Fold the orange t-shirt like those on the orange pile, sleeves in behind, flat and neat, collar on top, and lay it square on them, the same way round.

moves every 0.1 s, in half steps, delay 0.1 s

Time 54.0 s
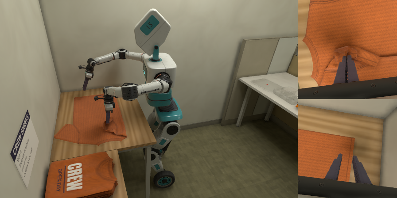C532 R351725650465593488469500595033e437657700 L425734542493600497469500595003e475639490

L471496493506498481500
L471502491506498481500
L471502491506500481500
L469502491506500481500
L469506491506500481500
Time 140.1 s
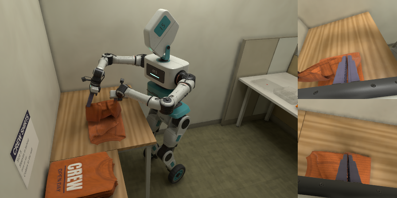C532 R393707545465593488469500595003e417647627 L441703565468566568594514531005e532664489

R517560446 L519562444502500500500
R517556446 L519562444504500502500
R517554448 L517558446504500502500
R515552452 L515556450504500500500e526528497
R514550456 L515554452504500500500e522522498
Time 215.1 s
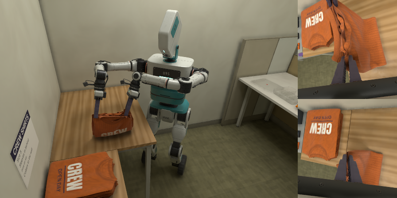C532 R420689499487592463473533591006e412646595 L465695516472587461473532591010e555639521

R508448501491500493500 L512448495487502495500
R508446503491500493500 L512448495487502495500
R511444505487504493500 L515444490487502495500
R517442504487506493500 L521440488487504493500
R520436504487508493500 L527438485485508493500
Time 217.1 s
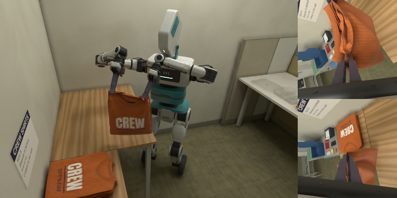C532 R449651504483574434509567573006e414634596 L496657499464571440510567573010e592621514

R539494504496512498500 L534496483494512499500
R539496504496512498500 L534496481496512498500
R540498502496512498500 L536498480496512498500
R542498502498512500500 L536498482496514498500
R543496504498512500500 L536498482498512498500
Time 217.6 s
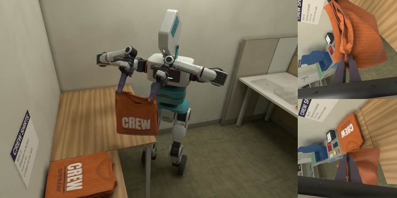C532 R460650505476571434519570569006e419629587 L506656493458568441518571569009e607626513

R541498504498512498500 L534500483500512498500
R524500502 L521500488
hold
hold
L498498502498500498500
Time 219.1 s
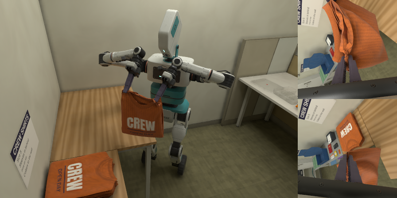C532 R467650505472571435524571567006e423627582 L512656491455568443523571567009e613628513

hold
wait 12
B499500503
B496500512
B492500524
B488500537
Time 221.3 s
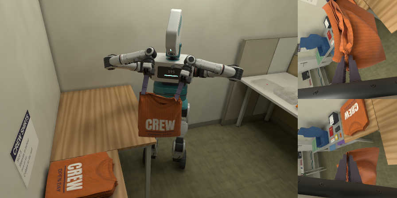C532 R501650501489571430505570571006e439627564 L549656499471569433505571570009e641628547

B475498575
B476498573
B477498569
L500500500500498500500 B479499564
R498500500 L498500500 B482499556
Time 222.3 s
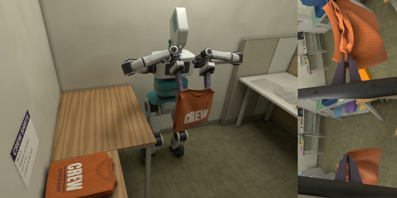C532 R552649513518570431477571567006e470627546 L596656528499568427477571567009e663628608

B508500499
B516500499
B523500500
B530500501
B537500501
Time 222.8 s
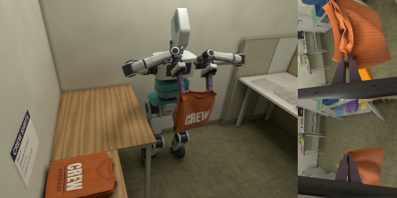C532 R554649503518570431477571567005e472627537 L599656519500568427477571567009e665628599

B543500500
B548500500
B553500500
B558500500
B562500500
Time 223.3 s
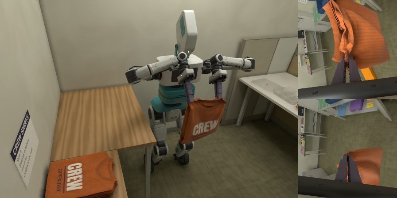C532 R563649477518570431477571567005e481627511 L608656492500569427477571567009e674628572

B565500501
B567500501
B569500500
B570500500
B570500500
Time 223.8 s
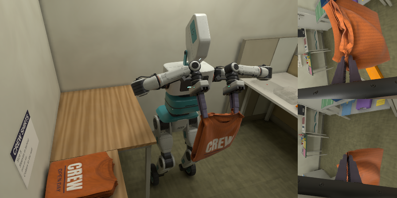C532 R575649441518570431477571567005e494627475 L620656457500569427477571567009e686628537

B569500500
L500500502 B568500500
B566501501
B562501501
B559500500
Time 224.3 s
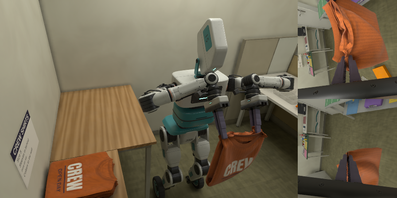C532 R588650405518571431477571567005e506627439 L633656421500569427477571567009e699628502

B555499500
B550500500
B544500500
B538500500
B532500500
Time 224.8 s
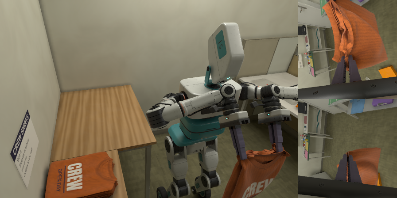C532 R597650380518571431477571567005e514627414 L641656396500569427477571567009e707628476

B525500500
B518500500
B511500500
hold
B501500497
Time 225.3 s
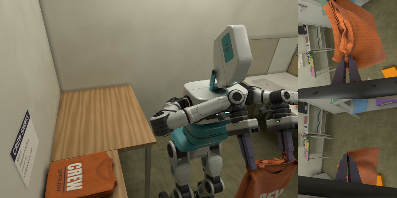C532 R599650372518571431477571567005e517627406 L644656388500569427477571567009e710628468

B501500490
R500500500 B503500483
B505500476
R498500500 B507500470
R498500500 B508500464
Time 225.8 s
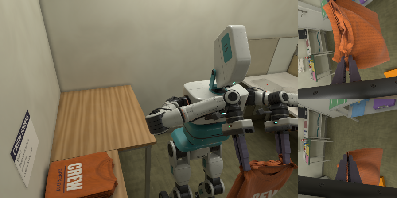C532 R590649370513570430482571568005e511627410 L636656383494569427482571568009e707628458

L498500498 B509500458
B510499453
R498500500500502500500 B510499448
B511499442
L500498502500502500500 B513500437
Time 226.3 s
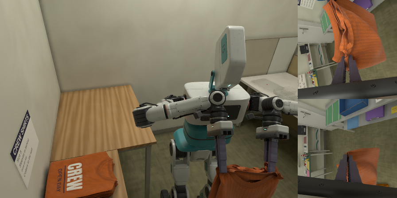C532 R565650368499570429496571570005e495627422 L612656371481569430495571571009e697628431

B514500433
L500500498 B514499430
L498500500 B514498427
B515499424
B516499421
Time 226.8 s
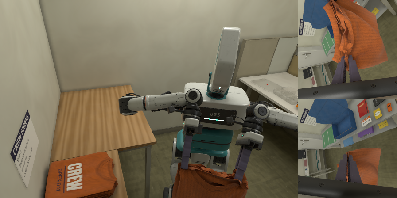C532 R529650373480570432515571569005e477627444 L575656363462569438515571569009e674628398

R500500500 B516499419
B516499418
B517499417
B517499417
B516498418
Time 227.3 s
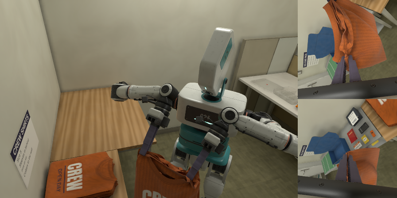C532 R492650390459570442536571561005e464627474 L533656366444569453536571561009e637628368

B516498419
B516499420
B516499422
B515499425
B514499427
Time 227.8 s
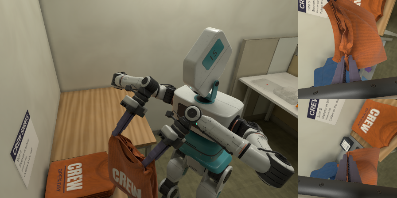C532 R462650417444570457553571547005e461627506 L494656382433569472553571547009e594628353

B514499431
B513499435
B512500439
B511500444
R502498500 B510499449
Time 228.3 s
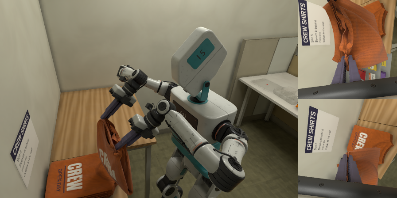C532 R446650445435570472562571533005e467627531 L468656403428569490563571533009e558628350

B509499455
B508500460
B507500466
L502500498 B506500473
R500500498 B504500479
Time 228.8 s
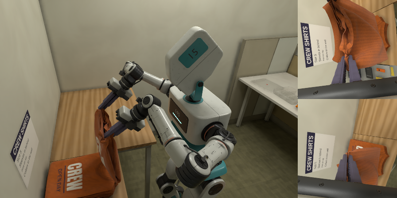C532 R439650463431570482567571523005e472627545 L455656418427569500567571523009e536628352

B503500485
L504498498 B502500492
hold
hold
L500500500
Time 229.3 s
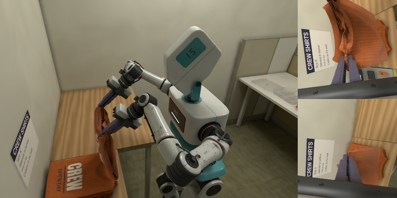C532 R438650466431570484567571521005e474627547 L453656421427569502567571522009e532628353

hold
hold
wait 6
R471500489498500504500 L471500489498500504500
R442500478497500508500 L442500478495500509500
R431504473495498511500 L431502475495500511500
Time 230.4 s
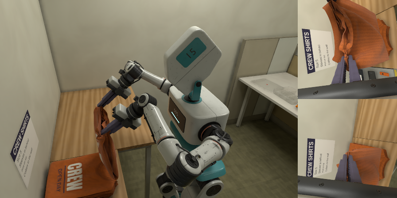C532 R434649464429569483566572521005e473628545 L449656419426567502566572521009e531630353

R435502474493498513500 L433502474495500513500
R439498476495500513500 L437500476495500513500
R439498476495500511500 L439500476495500511500
R439502476495498511500 L442502478495500511500
R442502478495498511500e495510490 L442502480497500510500
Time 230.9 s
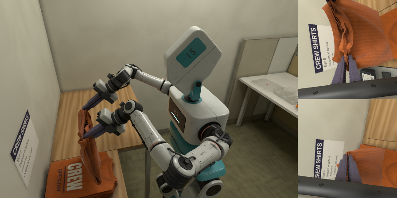C532 R416650457423561480559579518005e470633542 L431656412420560499558579518009e528634355

R444500479495500513500e495508486 L446500479497500510500
R448500479495500513500e495510486 L447502477495500511500
R450502481495500511500 L450502479495500511500
R452502483497500508500 L452502481497500510500
R454502482497500510500 L454502482497500510500
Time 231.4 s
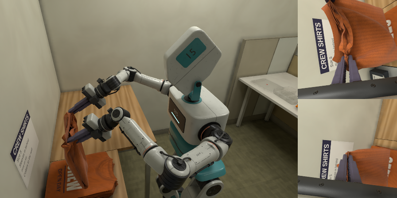C532 R401651452418553478551585516005e469635537 L416657407415552497551585516009e525638357

R456502480497500510500 L454502482495500511500
R456502482495500511500 L456502484495498511500e491504509
R456502484495500509500 L458504484497498508500
R458504484497500508500 L458502484497500508500
R458504484497500510500 L460504482497500508500
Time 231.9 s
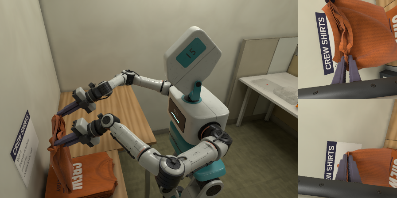C532 R388652447414546477544589513005e467638532 L403658402411545494544589514009e521640360

R460504484497500510500 L460504484497498510500
R462504486497500508500 L460504486497498508500
R463504488497500508500 L462504486497500508500
R465506487497500508500e498506484 L464504485497500508500
R466504485497500508500 L466506485497498508500
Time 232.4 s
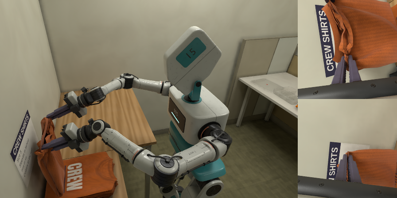C532 R377653443411538476537592511005e466642527 L392660398408538493537592512009e518644364

R469502487497500508500 L469506487495498509500
R469506489497500508500 L469506489497500508500
R471506487497500508500 L471508487497498508500
R473508489499500506500 L473506489497498508500
R475506490499500506500 L475506490497498506500
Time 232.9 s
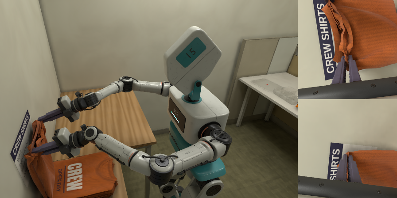C532 R369655439409532475530595509005e466644521 L383662394405531490530595509009e514647368

R485502495 L485504493498500504500
R496502498498500502500
hold
hold
L500498500
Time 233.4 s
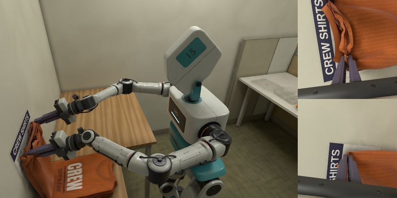C532 R366656438408530474528596509005e466646519 L381663393405529490528596509009e513648369

R500498500500500502500
hold
hold
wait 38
R494500499 L494500497
R487502495 L487500495
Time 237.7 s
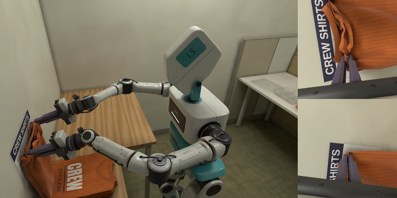C532 R365656438408529475528596509005e466646519 L380662393405529490528596509009e513648369

R483504496 L483504496
R485504495 L485504495
R487504495 L487506495
R487506495 L490508497
R490510497 L490510497
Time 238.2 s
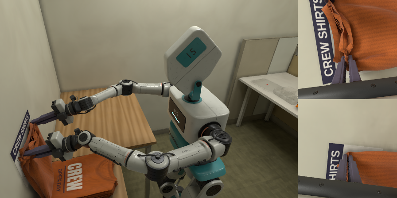C532 R362657437408529475528596509005e466646516 L377664392405529490528596509009e511649372

R490512499 L492510497
R492514499 L494514497
R492516499500500500500 L496518496500498500500
R492522501 L496520496
R494526501500500498500 L496522498
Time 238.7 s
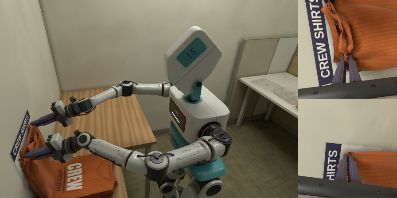C532 R362660436408529474528596509005e466648515 L377667392405529490528596509009e511651373

R494528501 L496526498500500498500
R492526501502500498500 L496526496
R492528501502500496500 L496526496502500496500
R494530501 L496528496
R498530502502502496500e500500496 L498530498500500496500
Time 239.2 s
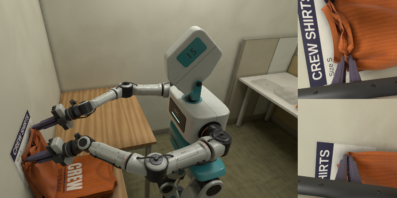C532 R362666436409532474530595510005e466651515 L377673392406531490531595510009e511653373

R502530504 L504530500500500496500
R511528505502500496500 L512526503502500496500
R519530508501500494500 L521526506502500496500
R527528511501500494500 L527526509501500494500e510496481
R533528511501500494500 L533526511503500494500e510494479
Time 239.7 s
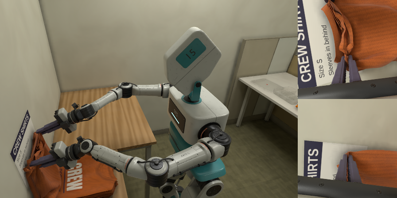C532 R366674438410536475535593511005e466652519 L381680393407536490535593511009e513655370

R537528512503498492500 L537526512503500492500e516506476
R542528514503498492500 L539528512501500492500e514510479
R544528514501500492500 L542526514501500492500
R544532514501500490500 L542528514503500492500
R544530514503500490500 L541530512503500492500
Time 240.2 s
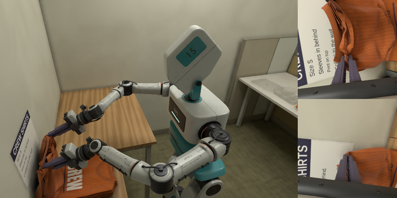C532 R378682442413543475541590513005e466653528 L392688397410543491541590513009e517656364

R544528514503500492500 L539528512503500492500
R539528512503500492500 L537526512501500492500
R535530513501500492500 L535528513501500492500
R535530511501498492500 L533528511503500492500
R533528511503498492500 L531528509503500492500
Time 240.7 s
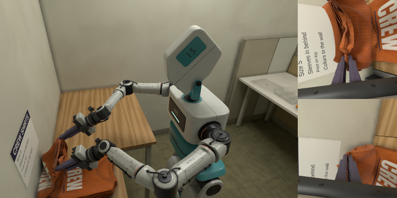C532 R389690445417550475548587515005e466655534 L402695400413549492548587516009e520659359

R531528511503500492500 L529526509501500492500
R531530509501500492500 L529528509501500492500
R531530511503500492500 L529528509503500490500
R531528509503500492500 L529528509503500490500
R531530509501500492500e501500510 L529528509501500492500e505498493
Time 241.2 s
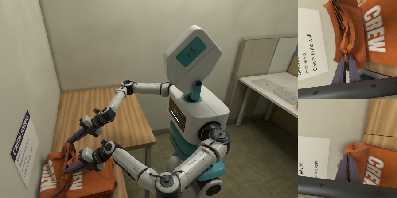C532 R398698448421556476554583517005e467658538 L410703403417556493554582517009e522660357

R531530511501500492500 L529528507501500492500
R531528511503500492500 L527526507503498492500
R531528509503500490500 L529526509503498490500
R531530509503500490500 L529528509501500490500
R531530509503498492500 L527528509501500492500
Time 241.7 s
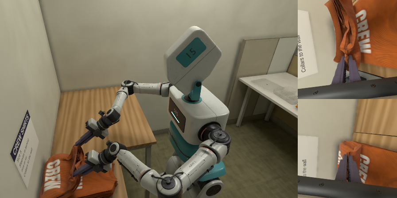C532 R406706451426563477560578519005e468659540 L418710405422562494560578519009e524661356

R531532509503498492500 L527528507501500492500
R529528509501500492500 L525526506501500492500
R517516504 L517516504
R504506502
hold
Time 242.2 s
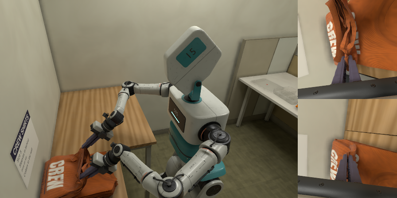C532 R412711452429567477564574520004e468661542 L423716406425566494564575520009e525663355

R500500500
hold
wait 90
R513514505502500496500 L510512503502498496500
R525526508503500494500 L521522508501498492500
R529530509503500492500e503506508 L525526510501500492500
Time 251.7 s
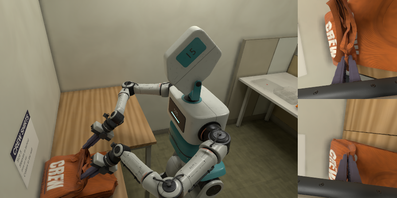C532 R414714453431569478565573521004e468662543 L425718407427568494565573521009e525664355

R527528509501500492500e503506506 L525524508501500492500
R527528509501500492500e505518510 L525524506501500492500
R527528507503500494500e505526506 L523522506501498492500
R523524506503500494500e504522504 L521520506501498492500
R523524506501500494500e504516504 L521520508501500492500
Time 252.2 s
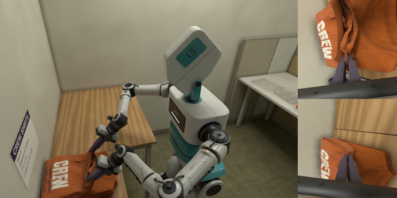C532 R422722455435573480570568523004e470667544 L432724409431572494570568522009e525665355

R523522508501500494500e503506506 L519518506501500494500
R521522508501500494500 L519518504501500494500
R519520506501500494500 L517518504501500494500
R519520506503500494500 L517516506501498494500
R519520506503500494500 L517516506501498494500
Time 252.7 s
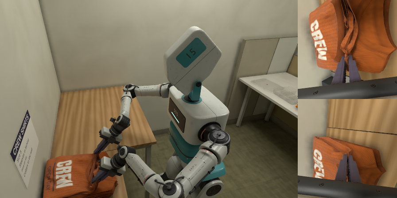C532 R427727457439577480573564523005e470669545 L437729411435576495573564523009e526667355

R519520506 L517516506501500494500
R519520508501500494500 L517516504501500494500
R519520506e506520503 L517518504501500492500
R517520506503500494500e506522501 L517522504501500490500
R517520506503500494500e506520501 L517522504
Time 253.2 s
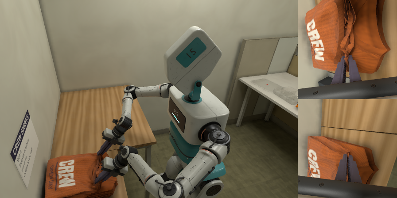C532 R431731458440578481574563523005e471673546 L439731412436577495574563523010e526668355

R515520505 L515522505
R511518505503500492500 L512520503
R508518503 L512520503503498490500
hold
hold
